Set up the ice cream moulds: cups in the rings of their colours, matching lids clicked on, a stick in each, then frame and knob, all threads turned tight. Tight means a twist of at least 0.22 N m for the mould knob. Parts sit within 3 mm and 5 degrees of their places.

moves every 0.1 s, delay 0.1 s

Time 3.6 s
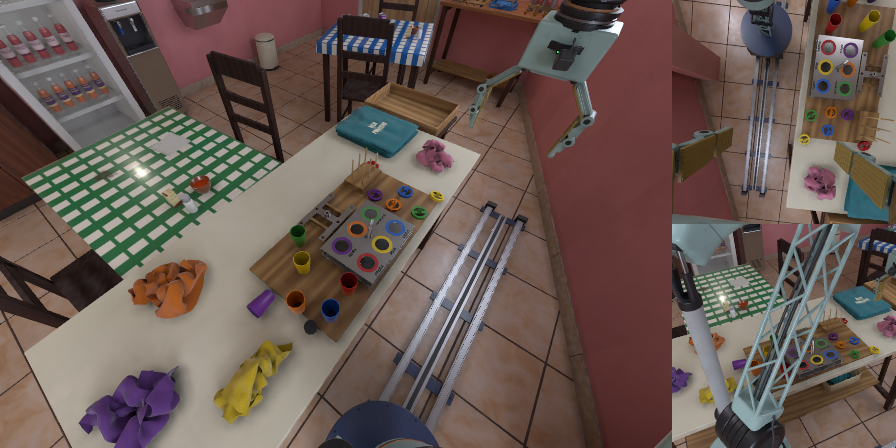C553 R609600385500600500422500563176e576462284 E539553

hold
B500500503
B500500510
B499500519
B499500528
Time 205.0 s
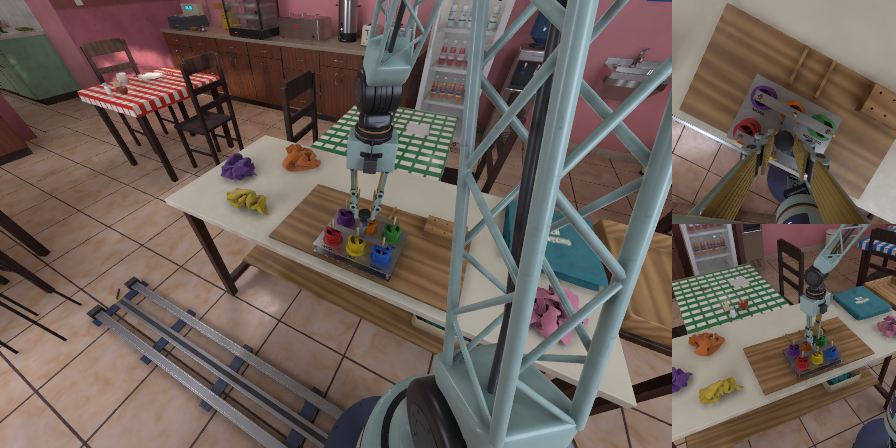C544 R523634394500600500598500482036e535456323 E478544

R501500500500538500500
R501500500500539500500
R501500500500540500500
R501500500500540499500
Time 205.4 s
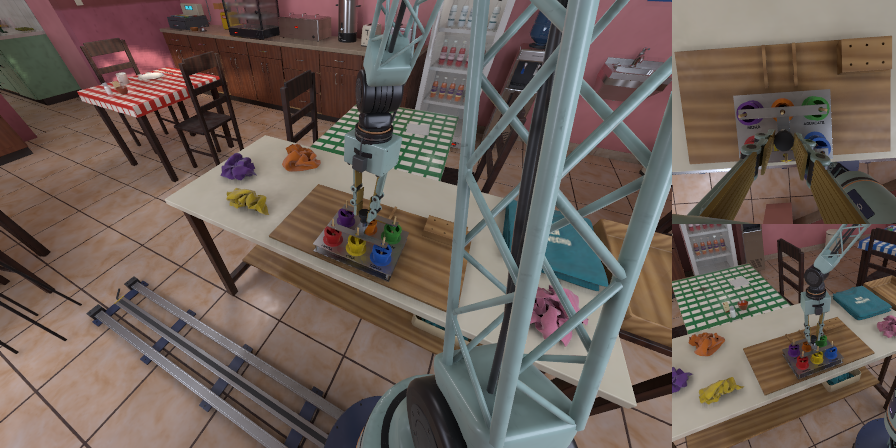C544 R523634394499600500566500425036e535456323 E478544

R501500500500539499500
R501500500500540500500
R501500500500540500500
R501500500500539500500
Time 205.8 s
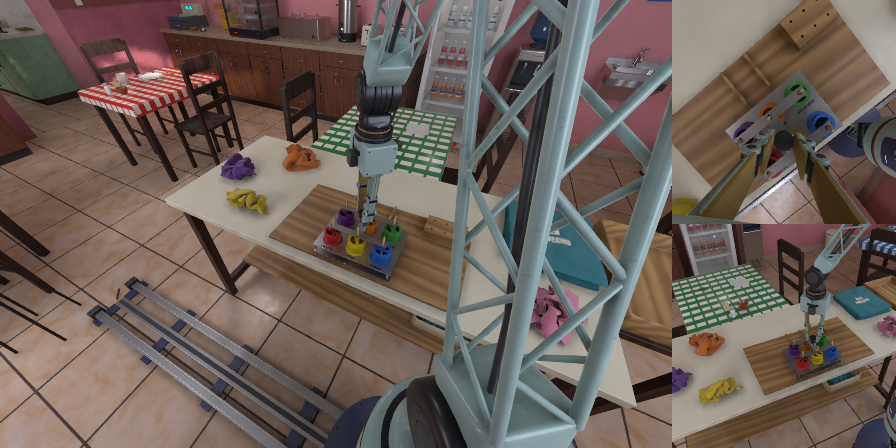C544 R523634394499600500519500402036e535456323 E478544

R501500500500539500500
R501500500500540500500
R501500500500540499500
R501500500500539500500
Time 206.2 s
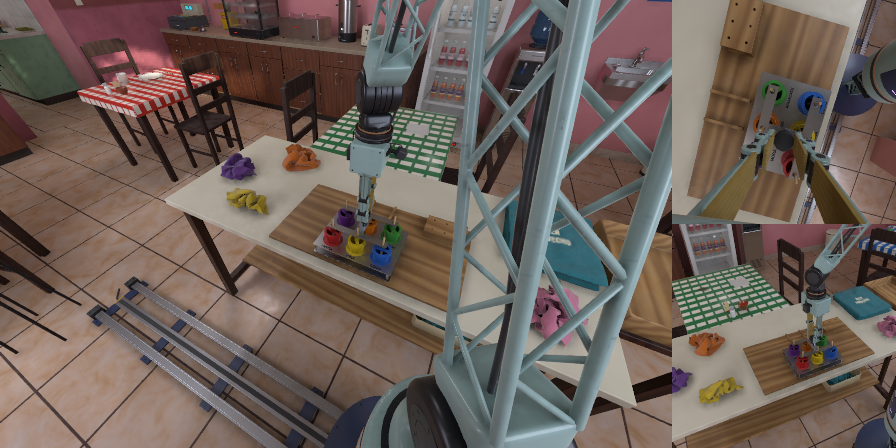C544 R523634394500600500452500412036e535456323 E478544

R501500500500539500500
R501500500500540500500
R501500500499539500500
R501499500500539500500
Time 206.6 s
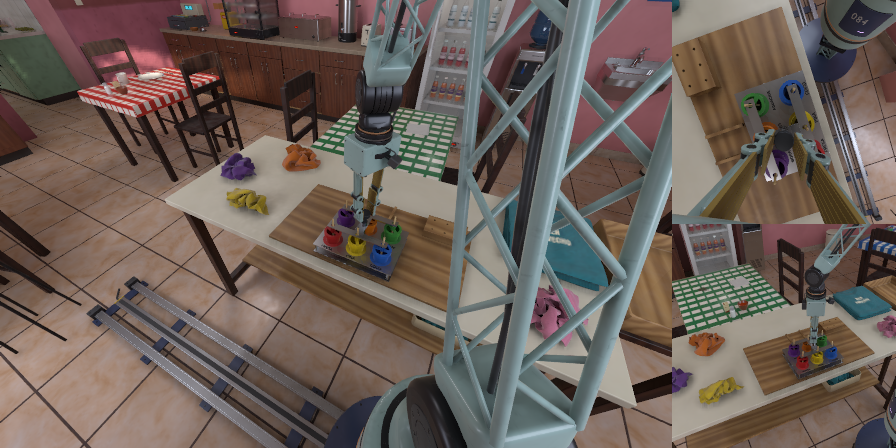C544 R523634394500600500411500455036e535456323 E478544

R501499500500540500500
R501499500500540500500
R501499500499539500500
R501499500500540500500
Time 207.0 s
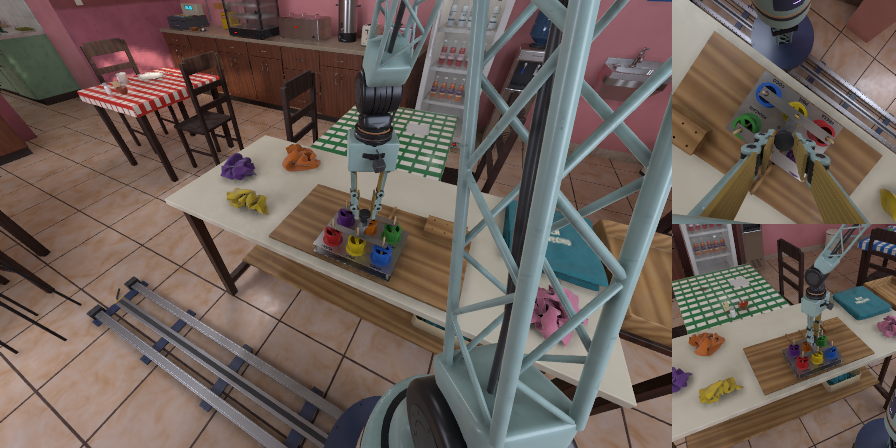C544 R523634394500600500400500507036e535456323 E478544

R501499500500540500500
R501499500500539500500
R501499500500539500500
R501499500500539500500
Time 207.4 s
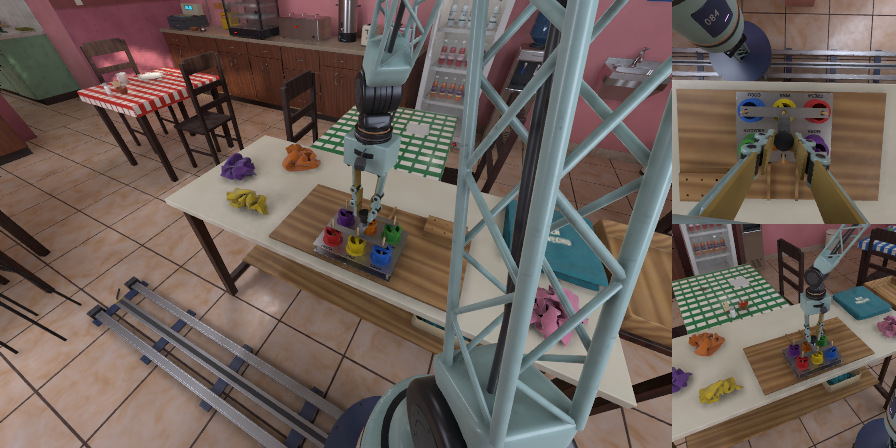C545 R523634394500600500422500563036e534456323 E478544

R501499500500540500500
R501499500500540500500
R501499500500539500500
R501499500500540500500
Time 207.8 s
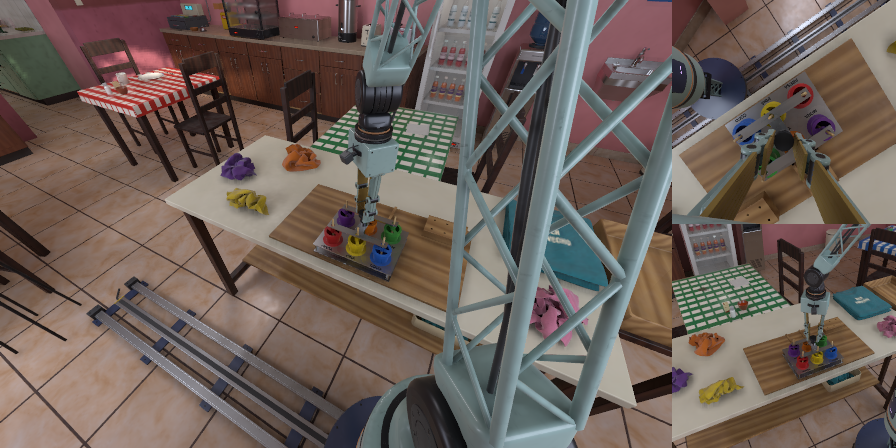C545 R523634394500600500479500598036e535456323 E478544

R501499500500540500500
R501499500500539500500
R501499500500539500500
R501499500500539500500
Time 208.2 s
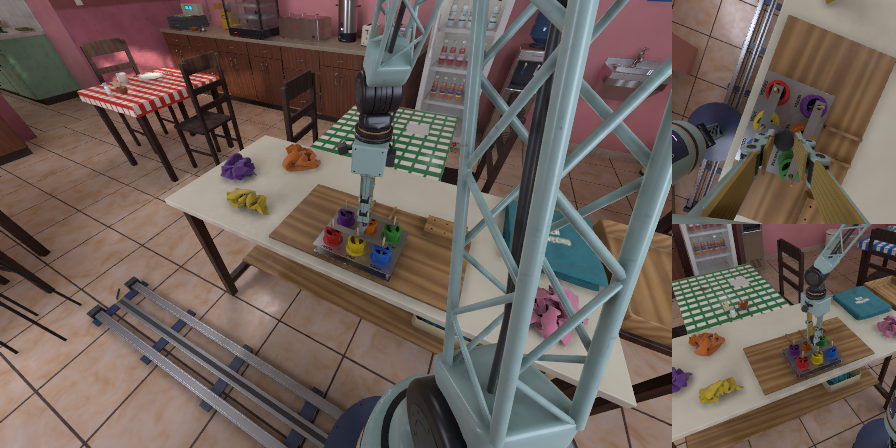C544 R523634394500600500532500595036e535456323 E478544

R501499500500539500500
R501499500500540500500
R501499500500540500500
R501499500500533500500
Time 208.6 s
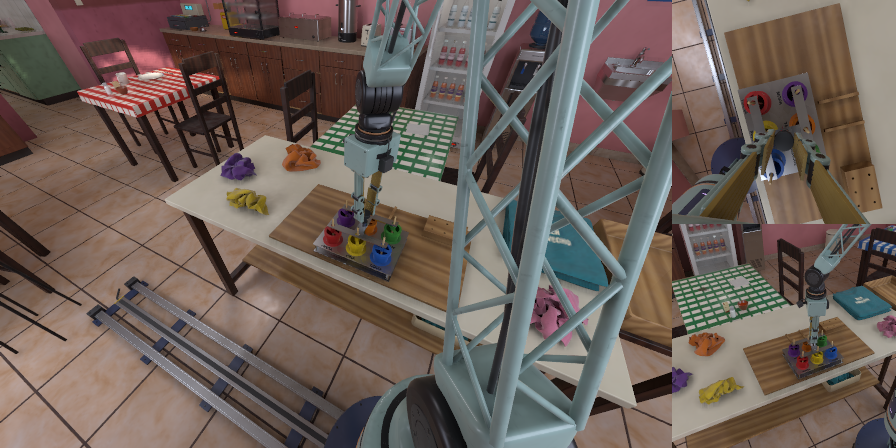C544 R523634394500600500585500553036e535456323 E478544

R501499500500518500500
hold
hold
R501499500500500500510
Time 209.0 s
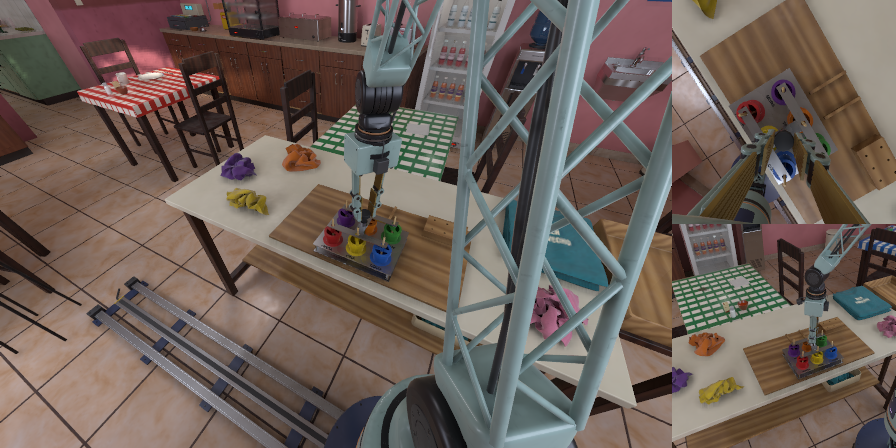C544 R523634394500600500592500539036e535456323 E478544

hold
hold
hold
R500500500499499500500
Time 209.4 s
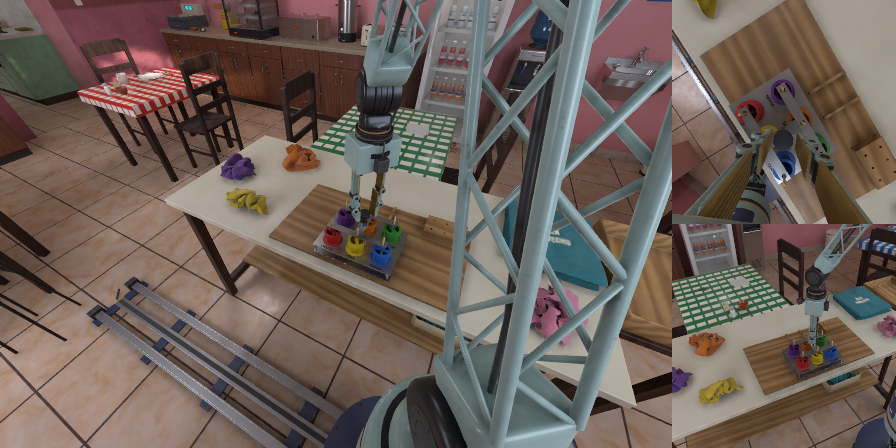C544 R523634394500600501592500539046e535456323 E478544

R500500500499486500500
R500500500500470500500
R500500500501463500500
R500500500500461500500
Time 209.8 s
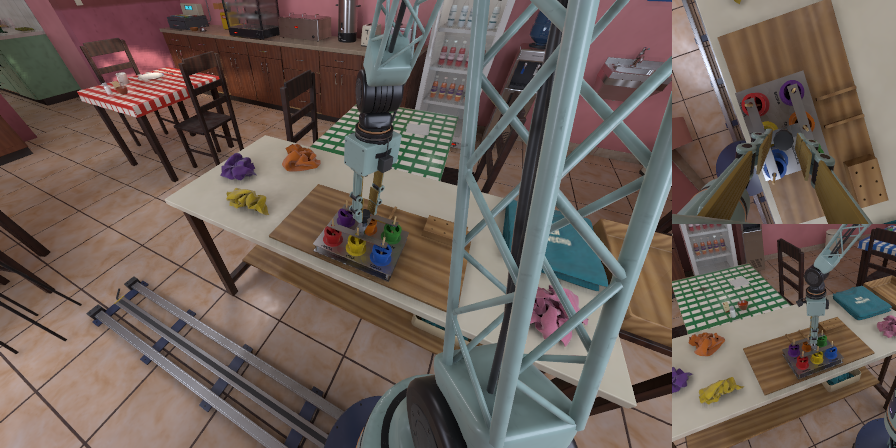C544 R523634394500600500571500571046e535456323 E478544

R500500500500461500500
R500500500500461500500
R500500500500461500500
R500500500500461500500
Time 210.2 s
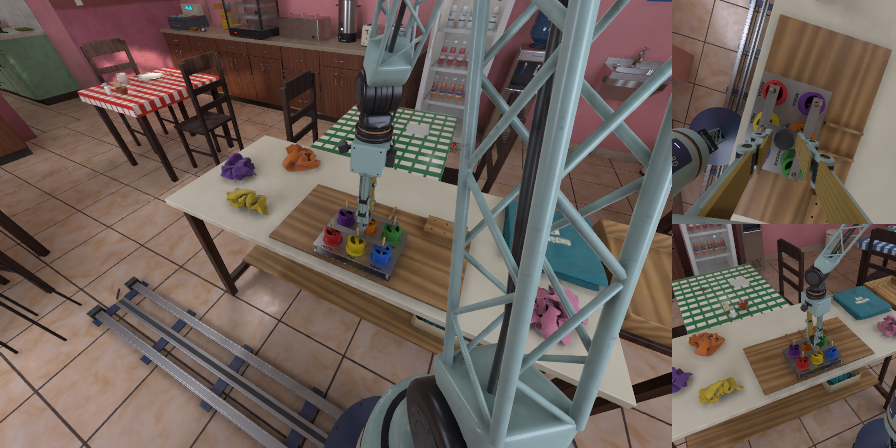C544 R523634394500600500517500599046e535456323 E478544

R500500500500461500500
R500500500500462500500
R500500500500462500500
R500500500500461500500
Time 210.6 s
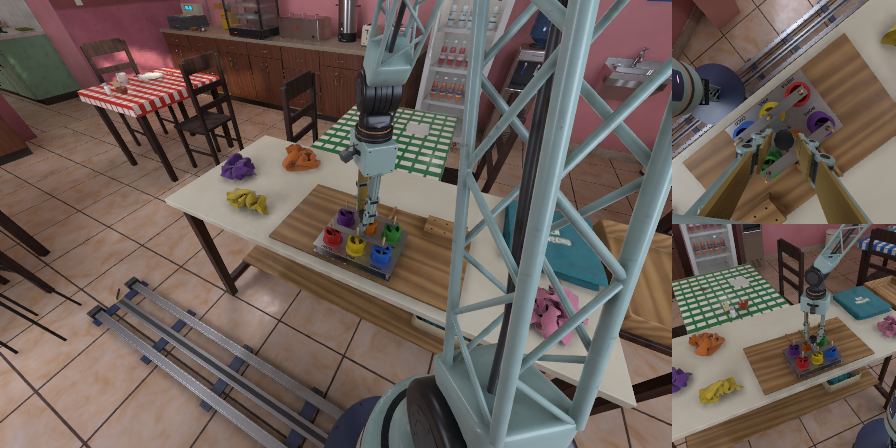C545 R523634394500600500458500591046e535456323 E478544

R500500500500461500500
R500500500500461500500
R500500500500462500500
R500500500500462500500
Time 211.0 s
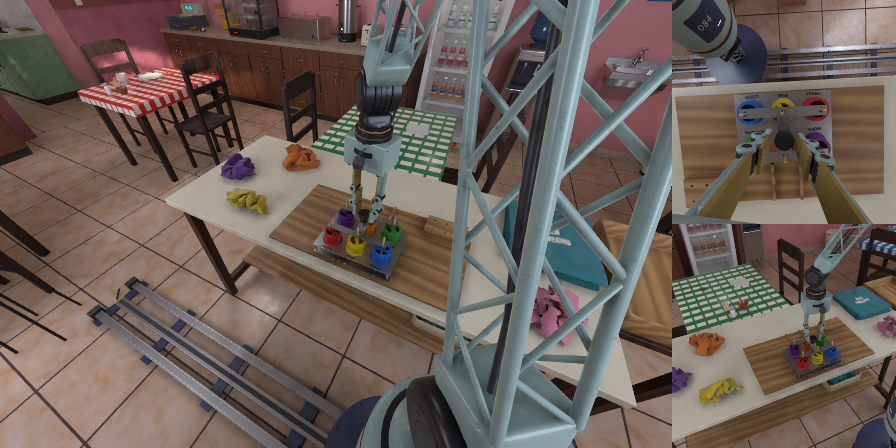C544 R523634394500600500414500550046e535456323 E478544

R500500500500461500500
R500500500500461500500
R500500500500461500500
R500500500500461500500
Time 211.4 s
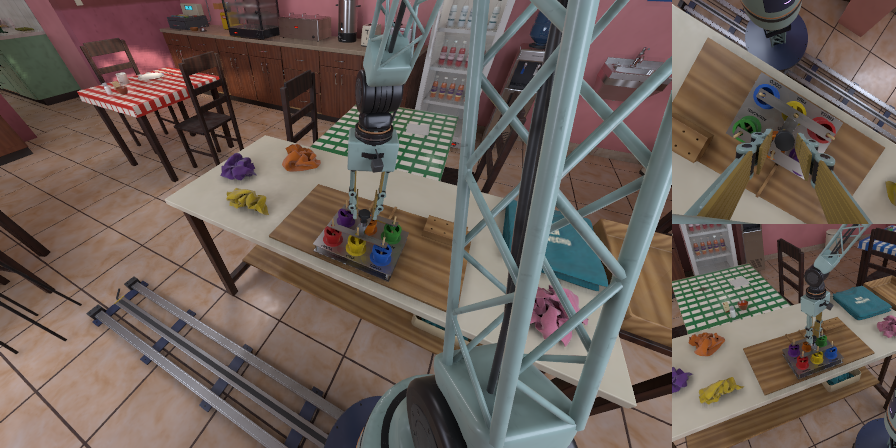C545 R523634394500600500400500491046e535456323 E478544

R500500500500462500500
R500500500500461500500
R500500500500461500500
R500500500500462500500
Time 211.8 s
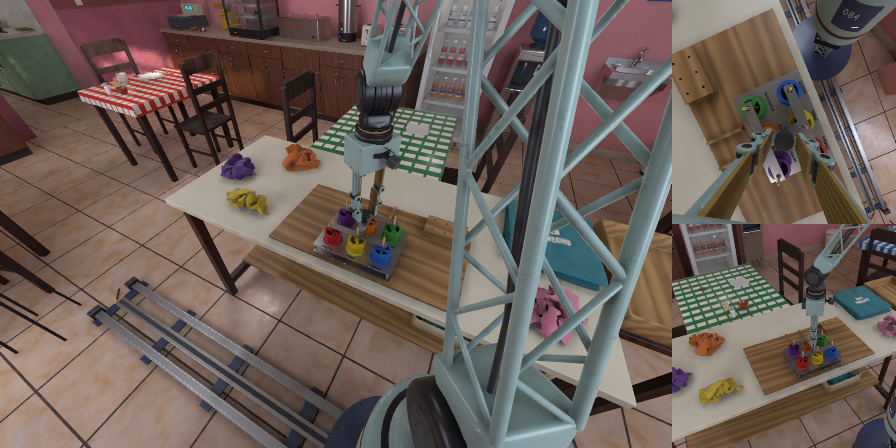C544 R523634394500600500423500436046e535456323 E478544

R500500500500462500500
R500500500500461500500
R500500500500461500500
R500500500500461500500
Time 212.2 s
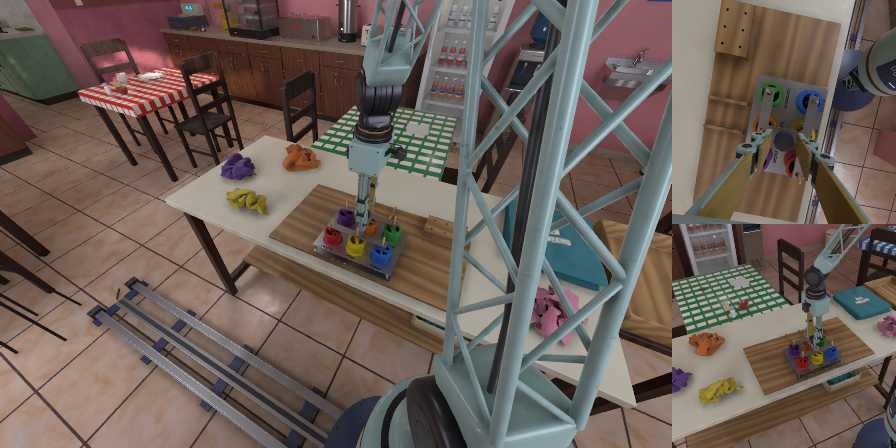C544 R523634394500600500473500404046e535456323 E478544

R500500500500461500500
R500500500500461500500
R500500500500461500500
R500500500500462500500
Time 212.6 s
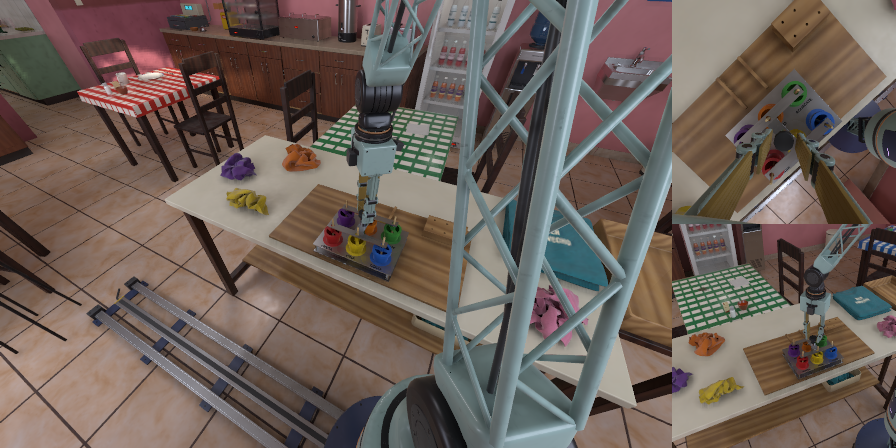C544 R523634394500600500526500404046e534456323 E478544

R500500500500462500500
R500500500500461500500
R500500500500461500500
R500500500500461500500
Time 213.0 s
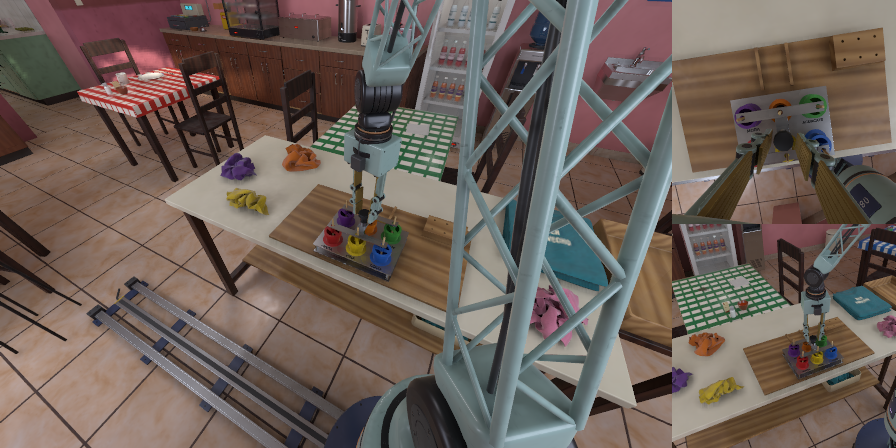C544 R523634394500600500581500442046e534456323 E478544

R500500500500461500500
R500500500500464501500
R500500500500479501500
R501500500500493500500
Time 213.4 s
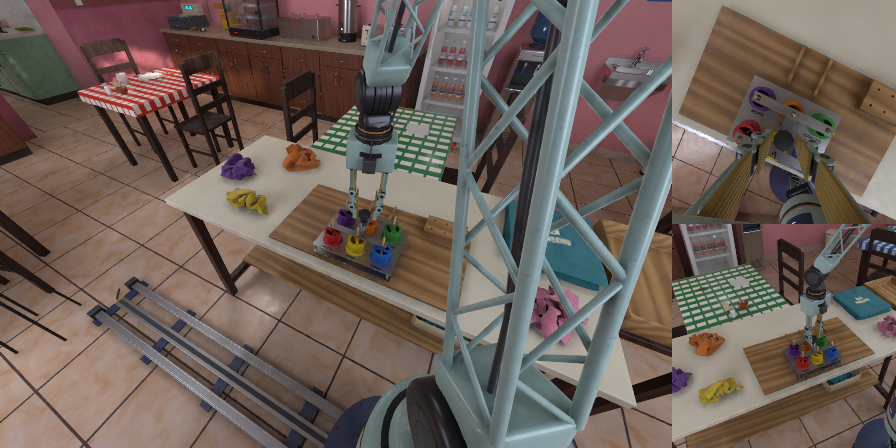C545 R523634394500600500599500487046e535456323 E478544

hold
R500500500500501500460
R500500500500501500460
R500500500500500500460
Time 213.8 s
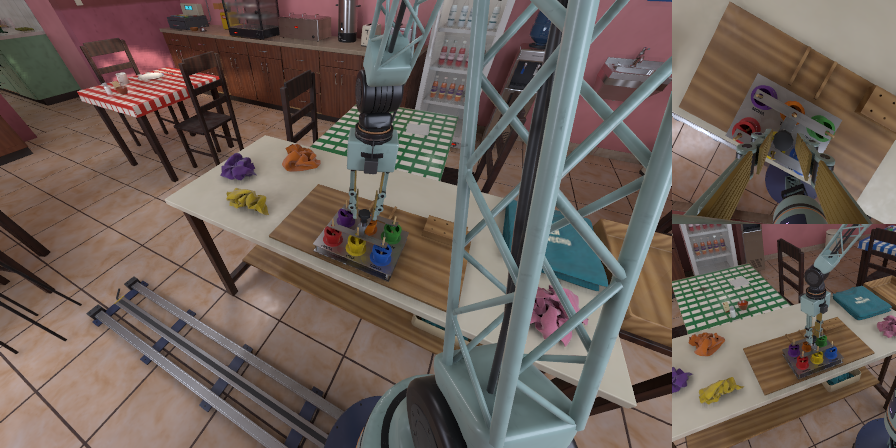C544 R524634394500600500599500488046e535456323 E478544

hold
hold
hold
R501500500500500500462
hold
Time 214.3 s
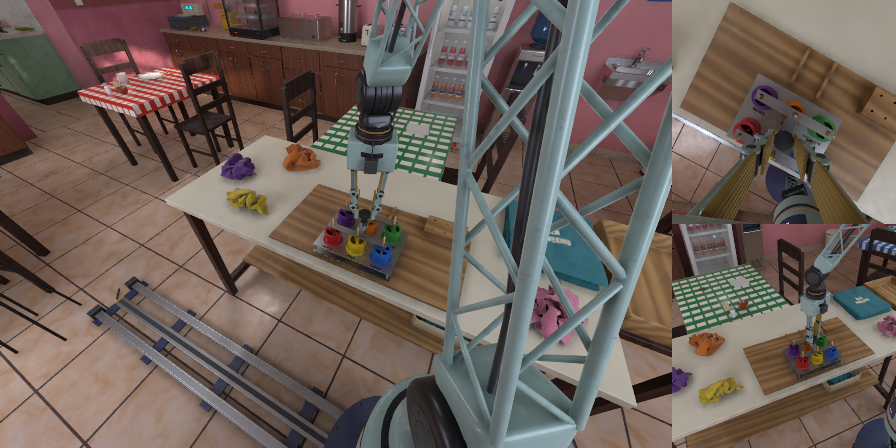C544 R523634394500600500599500488036e535456323 E478544

R501500500500503499500
R501500500500517499500
R501500500500532500500
R501500500500539500500
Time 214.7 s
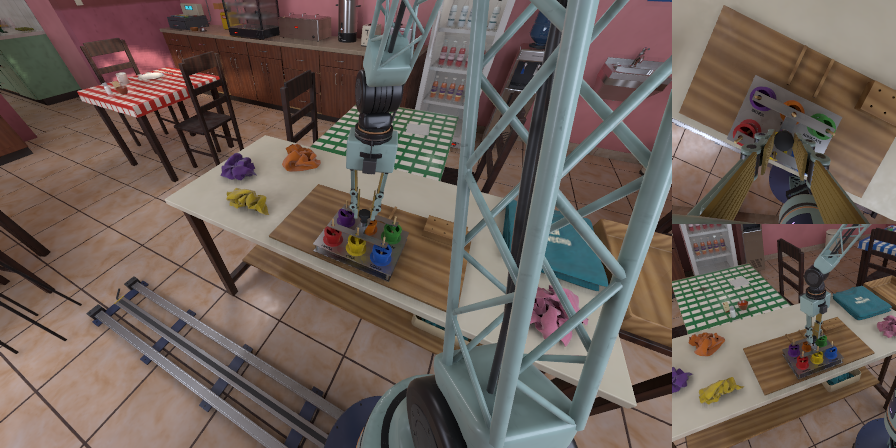C544 R523634394500600500596500470036e535456323 E478544

R501499500500539500500
R501499500500539500500
R501499500500540500500
R501499500500540500500
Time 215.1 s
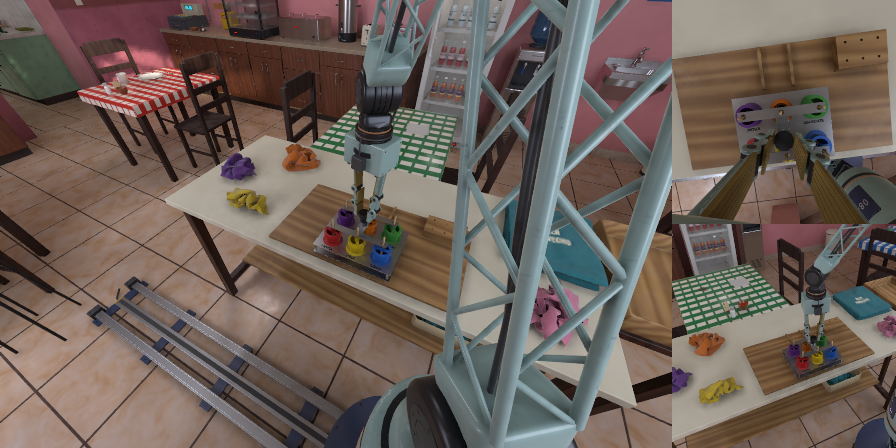C544 R523634394500600500561500421036e535456323 E478544

R501499500500539500500
R501499500500539500500
R501499500500539500500
R501499500500539500500
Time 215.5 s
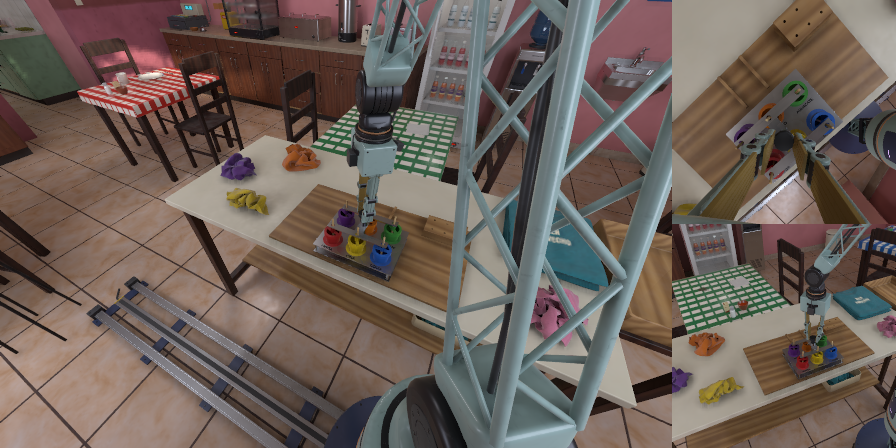C544 R523634394500600500505500400036e535456323 E478544

R501499500500540500500
R501499500500540500500
R501499500500539500500
R501499500499539500500
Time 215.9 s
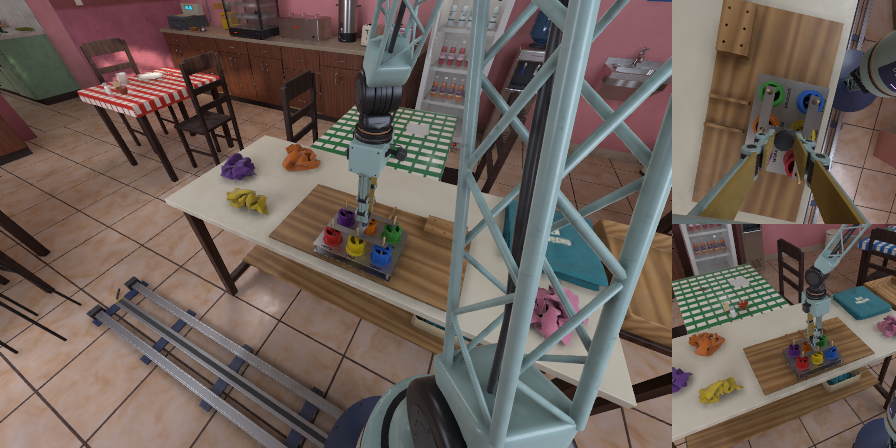C544 R523634394500600500447500415036e535456323 E478544

R501499500499539500500
R501499500500539500500
R501499500500540500500
R501499500500540500500
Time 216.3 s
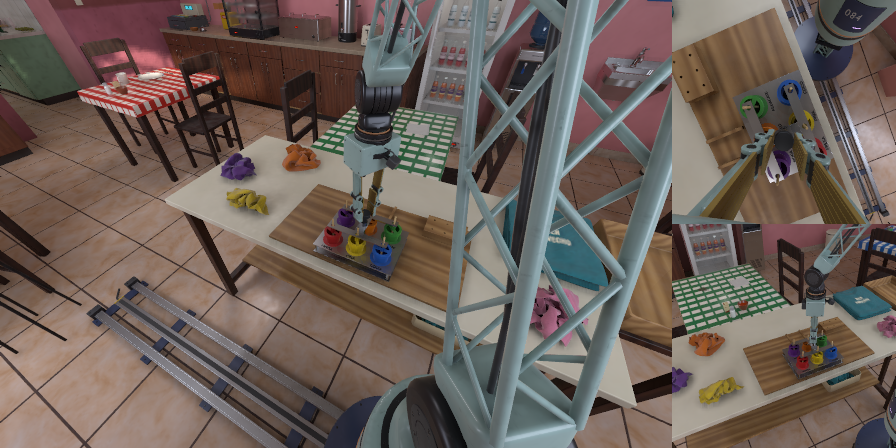C544 R523634394500600500411500453036e534456323 E478544

R501499500500539500500
R501499500500539500500
R501499500500539500500
R501499500500539500500
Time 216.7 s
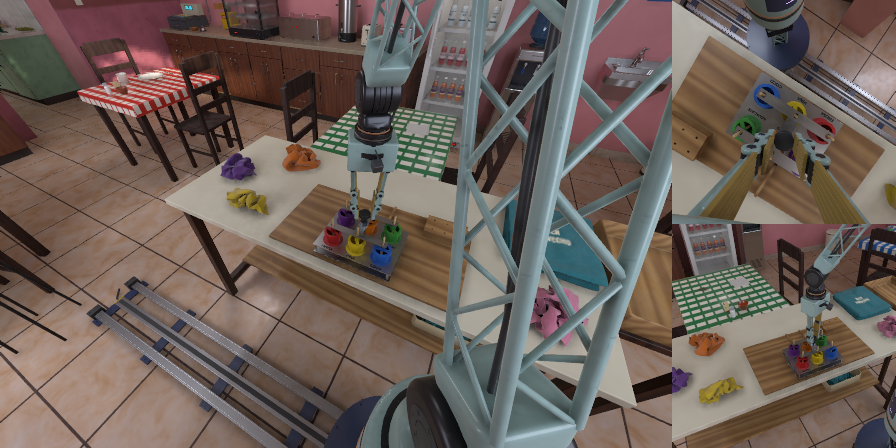C545 R523634394500600500401500513036e534456323 E478544

R501499500500540500500
R501499500500540500500
R501499500500540500500
R501499500500539500500
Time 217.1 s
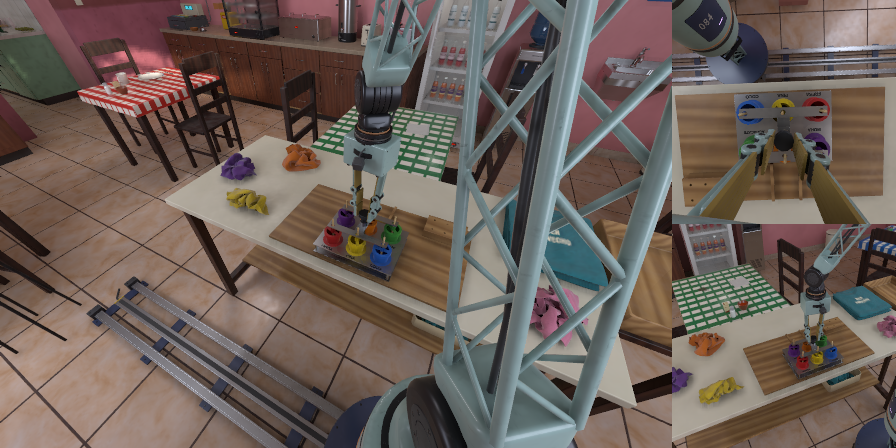C544 R523634394500600500431500573036e534456323 E478544

R501499500500539500500
R501499500500539500500
R501499500500540500500
R501499500500540500500
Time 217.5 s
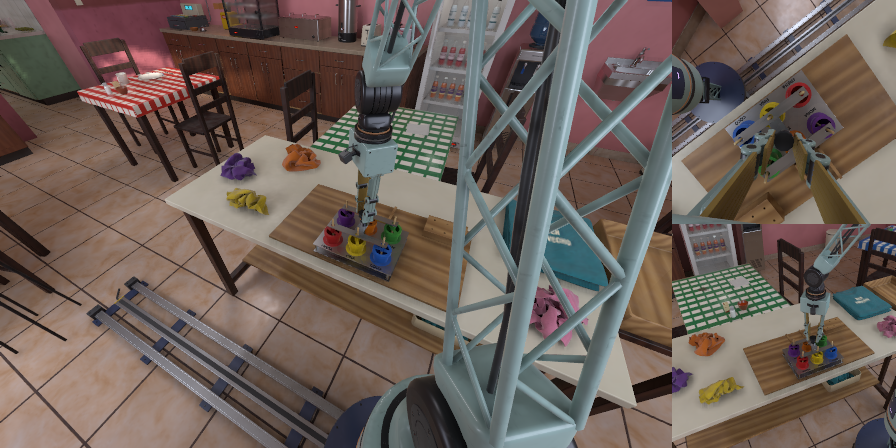C544 R523634394500600500485500599036e534456323 E478544

R501499500500539500500
R501499500500539500500
R501499500500539500500
R501499500500540500500
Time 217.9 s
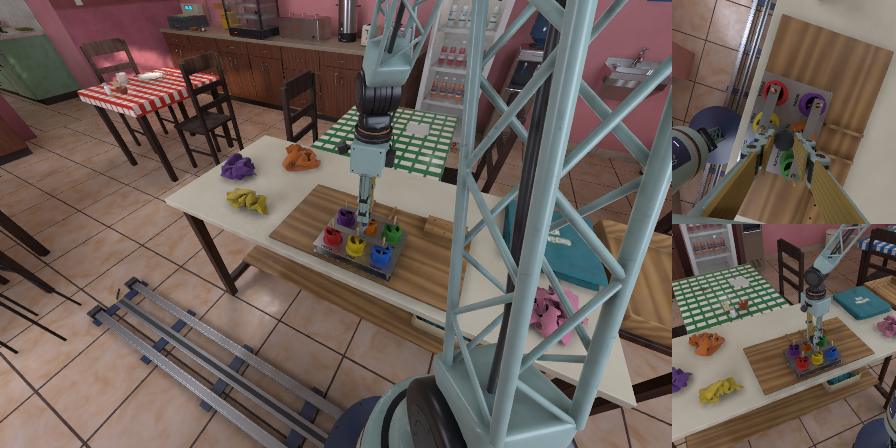C544 R523634394500600500544500590036e534456323 E478544

R501498500500540500500
R501498500500539500500
R501498500500534500500
R501498500500520500500
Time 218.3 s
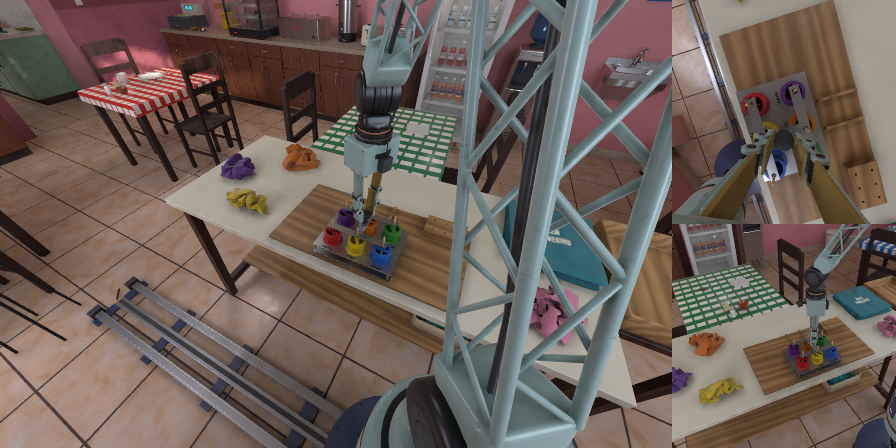C545 R523634394500600500587500549036e535456323 E478544

hold
hold
R501498500500500500510
hold
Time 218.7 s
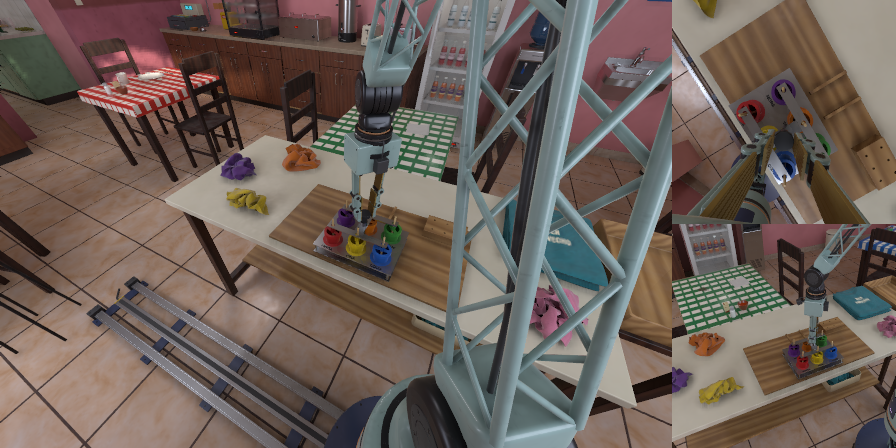C545 R523634394500600500592500539036e535456323 E478544

hold
hold
hold
R500501500500488500500
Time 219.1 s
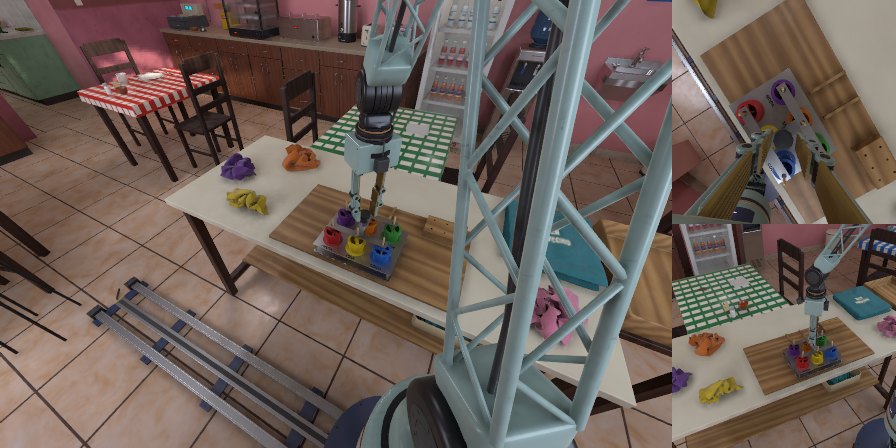C545 R523634394500600500592500539046e535456323 E478544

R500500500500471500500
R500500500500462500500
R500500500500460500500
R500500500500460500500
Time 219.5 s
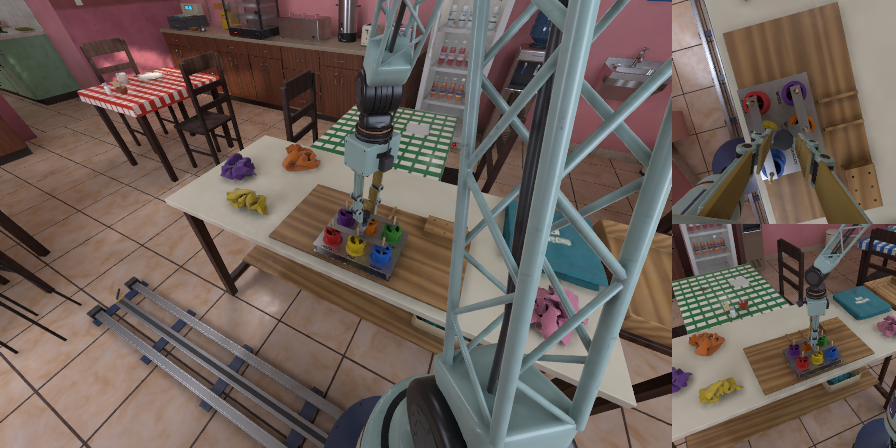C544 R523634394500600500566500575046e535456323 E478544

R500500500500460500500
R500500500500461500500
R500500500500461500500
R500500500500460500500
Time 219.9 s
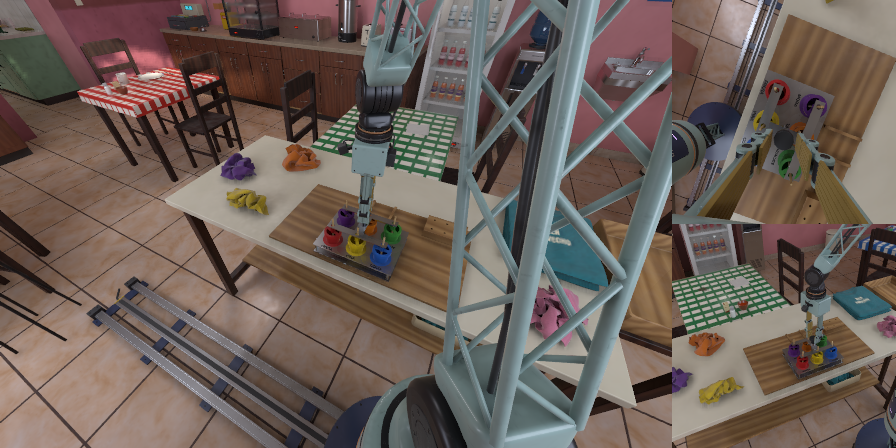C545 R523634394500600500510500600046e535456323 E478544

R500500500500460500500
R500500500500461500500
R500500500500461500500
R500500500500460500500
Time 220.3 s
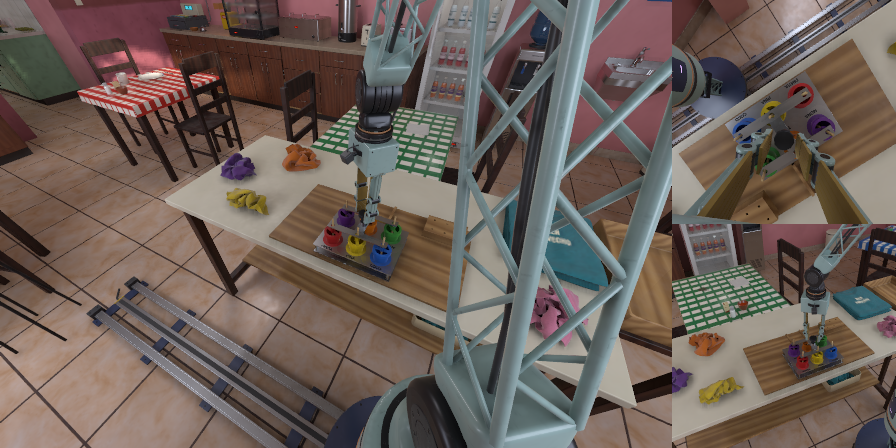C544 R523634394500600500450500587046e535456323 E478544

R500500500500460500500
R500500500500461500500
R500500500500461500500
R500500500500461500500
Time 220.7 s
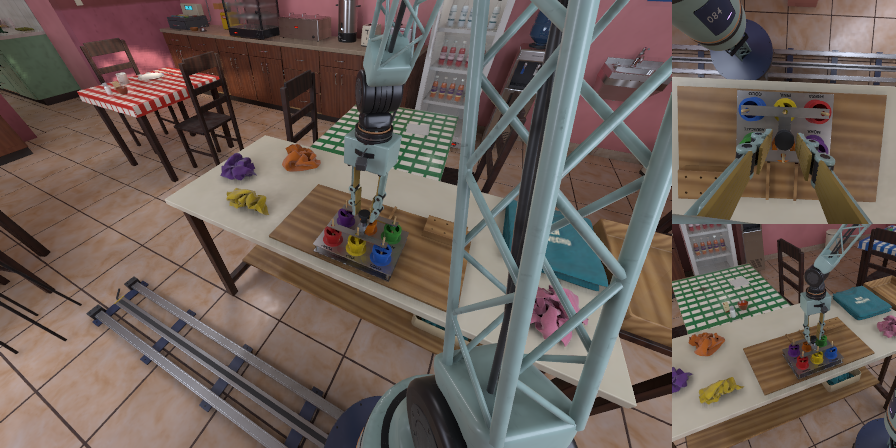C544 R523634394500600500412500548046e535456323 E478544

R500500500500460500500
R500500500500461500500
R500500500500461500500
R500500500500461500500
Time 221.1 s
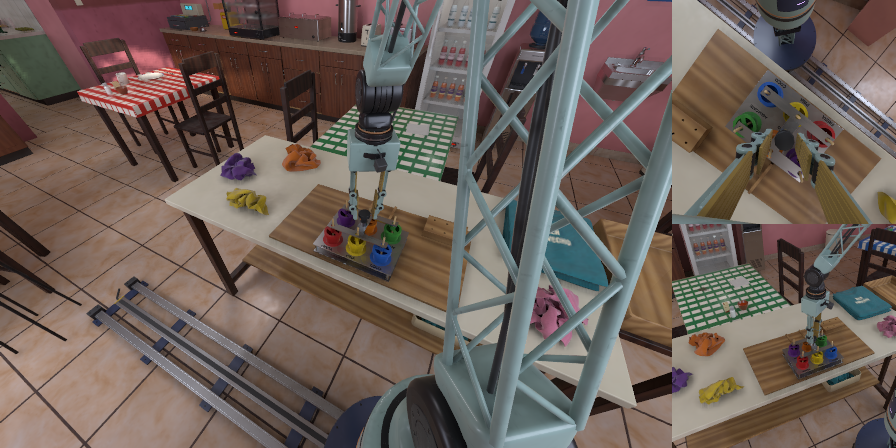C544 R523634394500600500402500481046e535456323 E478544

R500500500500460500500
R500500500500460500500
R500500500500461500500
R500500500500461500500
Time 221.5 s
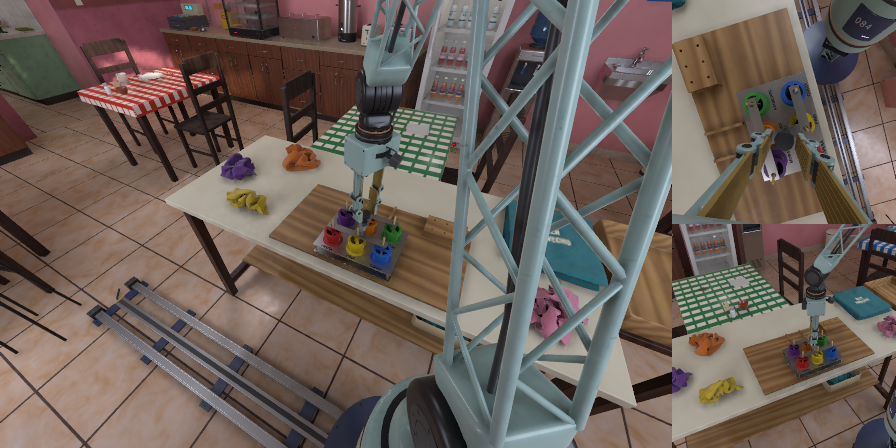C544 R523634394500600500432500427046e535456323 E478544

R500500500500461500500
R500500500500461500500
R500500500500460500500
R500500500500460500500
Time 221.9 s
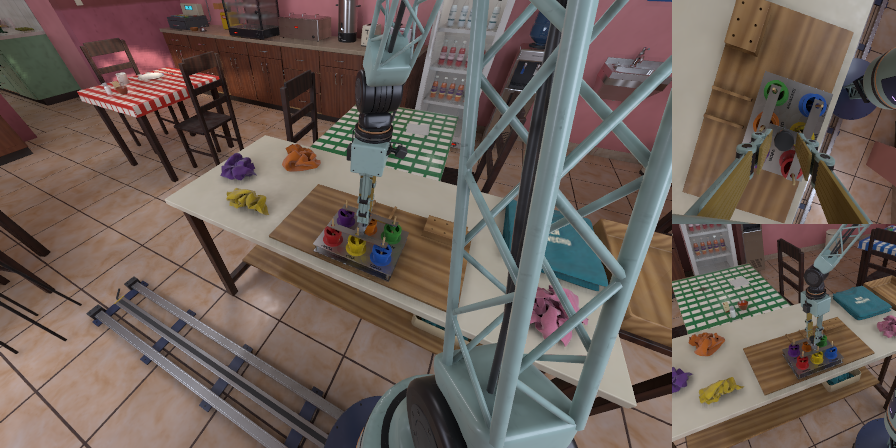C544 R523634394500600500486500401046e535456323 E478544

R500500500500461500500
R500500500500461500500
R500500500500460500500
R500500500500460500500
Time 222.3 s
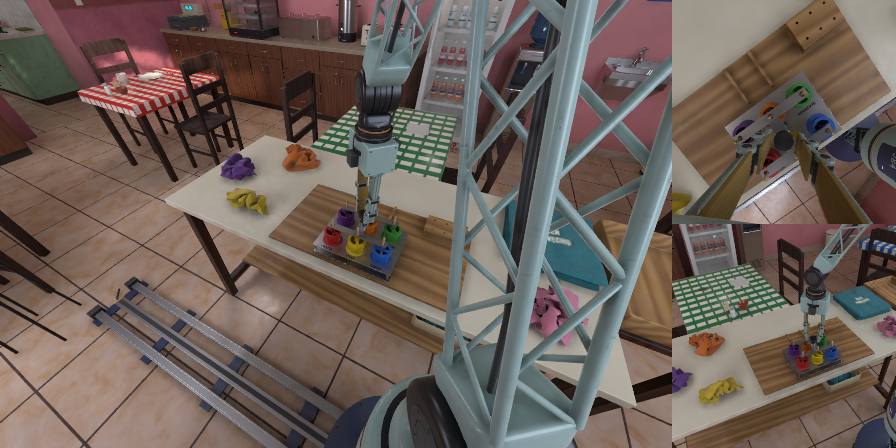C544 R523634394500600500546500411046e534456323 E478544

R500500500500463500500
R500500500500477500500
R500500500500492500500
hold
